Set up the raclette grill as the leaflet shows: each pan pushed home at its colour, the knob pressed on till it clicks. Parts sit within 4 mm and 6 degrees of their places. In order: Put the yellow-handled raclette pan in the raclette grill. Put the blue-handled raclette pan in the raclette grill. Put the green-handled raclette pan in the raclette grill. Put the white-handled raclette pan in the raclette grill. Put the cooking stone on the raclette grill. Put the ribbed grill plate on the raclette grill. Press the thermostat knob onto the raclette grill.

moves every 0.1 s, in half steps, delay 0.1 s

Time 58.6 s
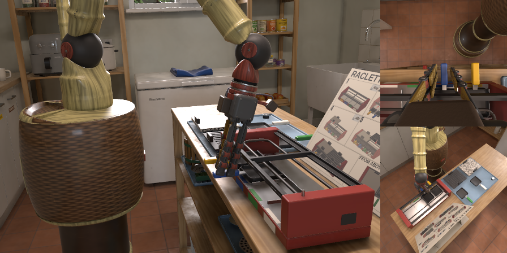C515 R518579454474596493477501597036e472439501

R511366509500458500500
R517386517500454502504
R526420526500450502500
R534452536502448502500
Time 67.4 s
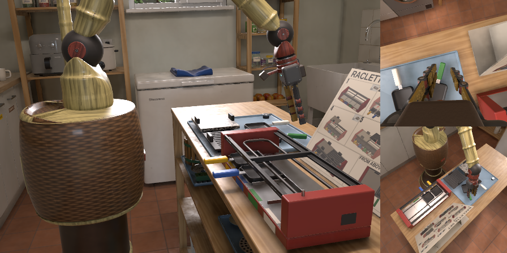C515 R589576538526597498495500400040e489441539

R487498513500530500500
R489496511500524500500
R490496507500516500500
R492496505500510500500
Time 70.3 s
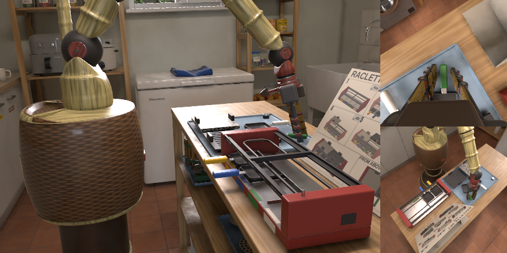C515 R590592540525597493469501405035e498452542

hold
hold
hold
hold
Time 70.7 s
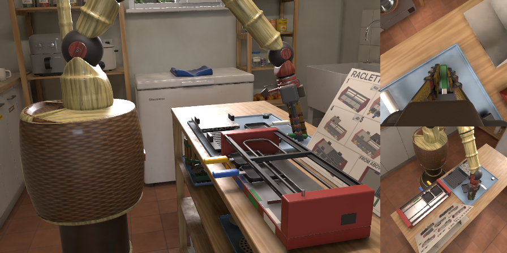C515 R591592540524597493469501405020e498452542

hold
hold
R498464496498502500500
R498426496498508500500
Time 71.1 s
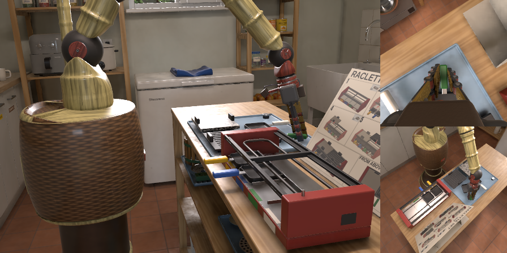C515 R590591539524597492469500405019e497451542

R498390500500518500500
R492386499500528502500
R488400495500534502500
R479422489500538500500
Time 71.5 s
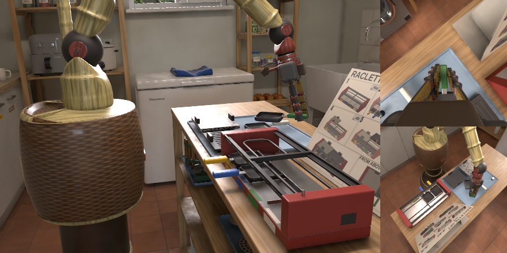C515 R590572539523597488455500411019e490442543

R473444486500540500500
R467458482500540500500
R461472481500538502500
R458480479500538502500
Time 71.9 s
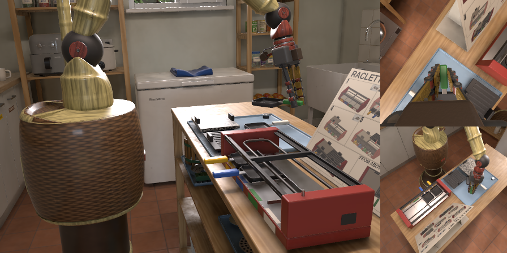C515 R584562536519597483432500427019e484436543

R458486479500540500500
R456492477500540500500
R454496477500538500500
R454496477500538502500
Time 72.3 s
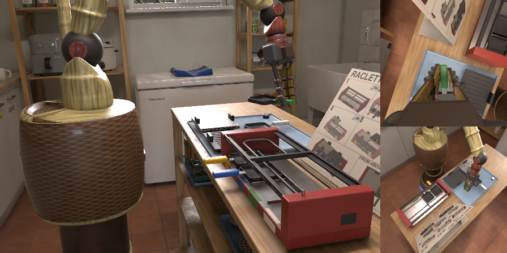C515 R575560532514597478414501449019e480432543

R454496477500540502500
R456494477500540502500
R454496477500538500500
R455496479500538500500
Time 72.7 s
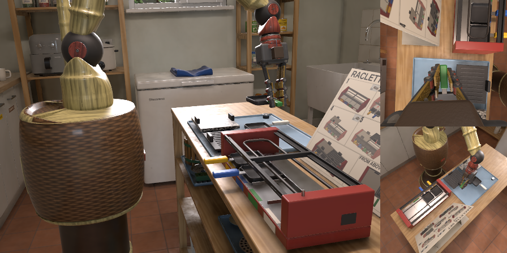C515 R565560526506597475402501479019e476430541

R452496477500538500500
R454496473500540502500
R456496469500540502500
R458496465500538500500
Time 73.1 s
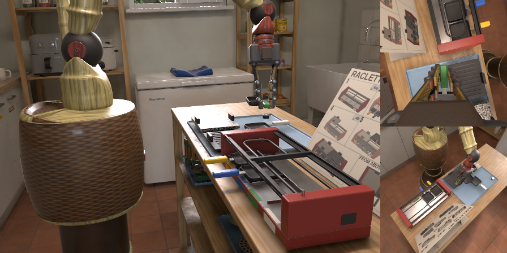C515 R556560521498597475400500507019e473429539

R457496457500538500500
R455496449500538500500
R456496437500538500500
R459496423500540500500
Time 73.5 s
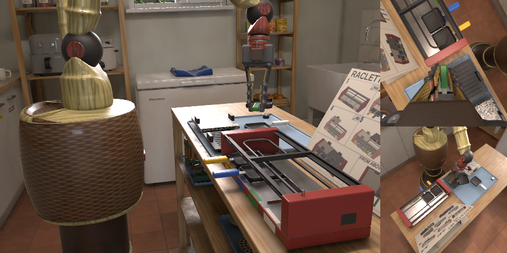C515 R548560512493597476405501531019e470428536

R460496408500540502500
R459498398500538502500
R459496394498538500500
R459496394498538500500
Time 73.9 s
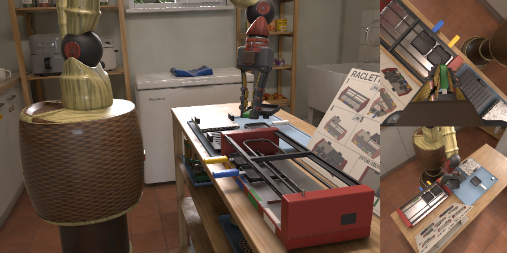C515 R538560490485597480420500560019e468428525

R461496396498538500500
R461496394498538500500
R461496394498538500500
R461496396498538500500
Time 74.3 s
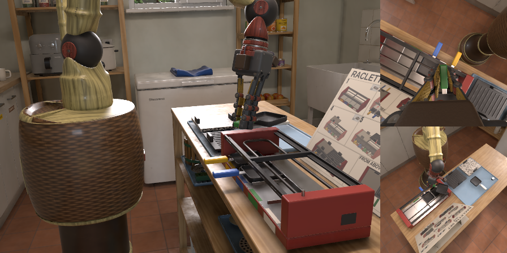C515 R530560467480597485440500580019e468429513

R461496396498538500500
R461494396496536500500
R461494396498536500500
R463496402498536500500
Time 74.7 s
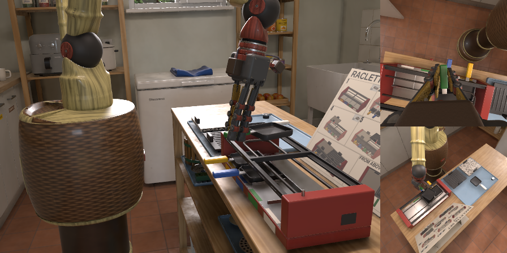C515 R523560448476597490461500592019e468432504

R471496420498528498500
R478496443496520500500
R484494467498514500500
R489496481498508500500
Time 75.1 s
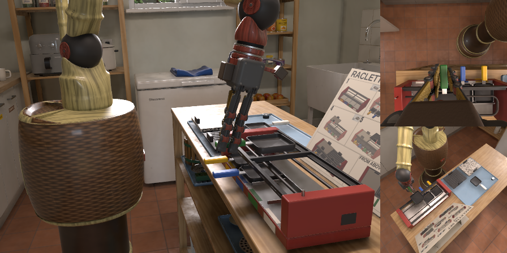C515 R517560432475597495481500598019e467436493

R493496490
R498496496
hold
hold
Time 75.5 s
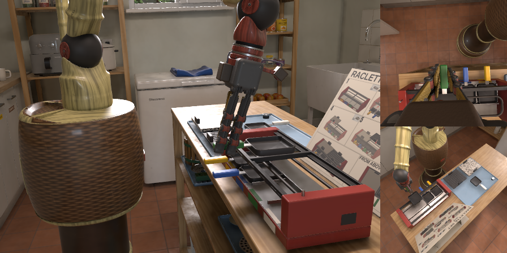C515 R517560430475597495482501598019e467436493

hold
hold
hold
R496496504
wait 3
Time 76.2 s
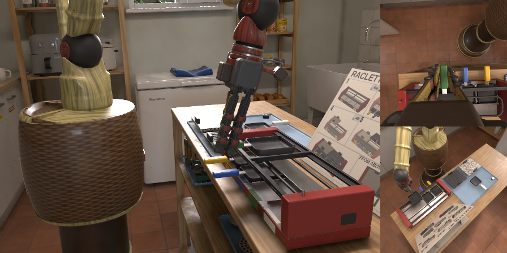C515 R517560430475597494482501598019e467436493

R470488496
R437480490
R411474486
R403478484
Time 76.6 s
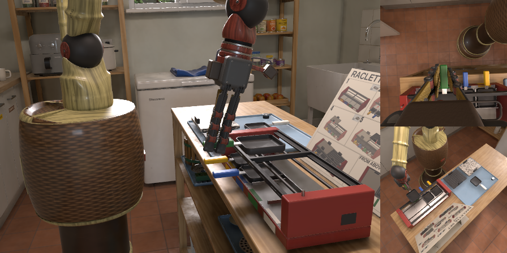C515 R509558429475597494482501598019e463434493

R413508486500502500500
R433544488
R466580496
R496594500
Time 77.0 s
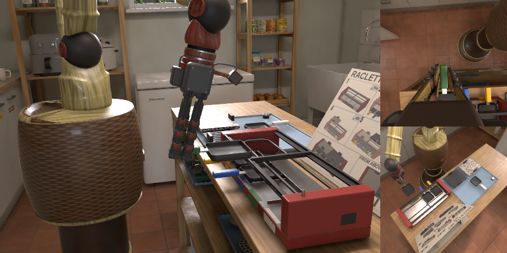C515 R492562426475597495483501599019e455431493

R516592507
R529578510
R547546513
R563518516
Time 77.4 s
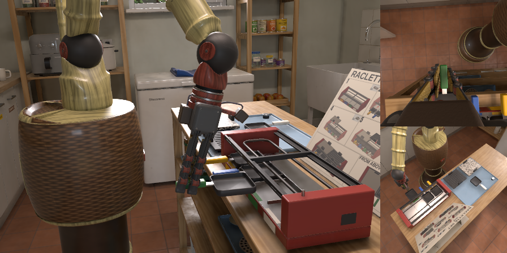C515 R497581427474596495483500599019e462440487

R575502517
R573504519
R563504516
R547500511
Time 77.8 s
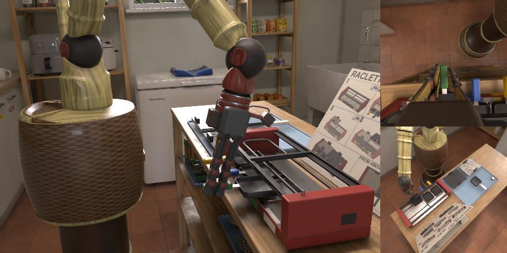C515 R514584430474596495483501599019e473447487

R528498506
R512496505
R504496504
hold
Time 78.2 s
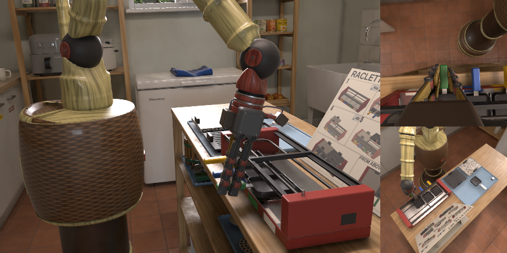C515 R518584431475597495483501598019e475448487

hold
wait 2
R512500501
R522506501500498498500
R518508501
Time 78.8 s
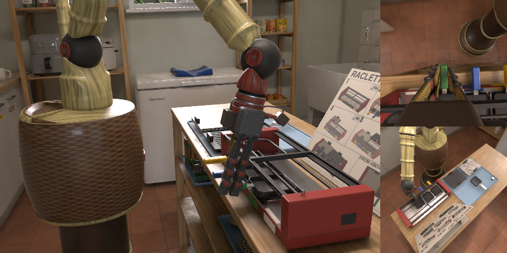C515 R520584431475597495483501598019e476450487

R506504502
R500498502
hold
hold
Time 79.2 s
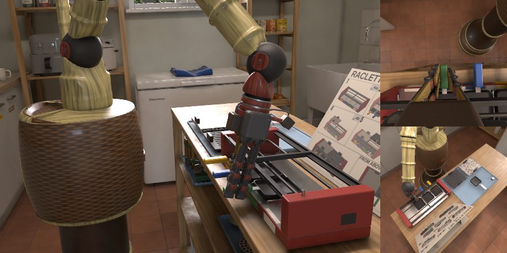C515 R522586431475597494482501598019e477451487

hold
hold
R500496502500500500517
hold
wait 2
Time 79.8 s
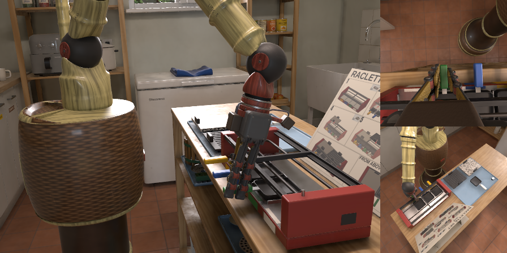C515 R522586431475597495481501598020e477451486

hold
hold
hold
hold
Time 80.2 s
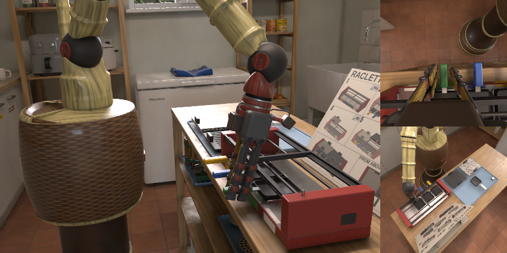C515 R522586431475597494482501598036e477451487

hold
hold
R500460502500498500500
R502422504500494500500
R508384505500486500500
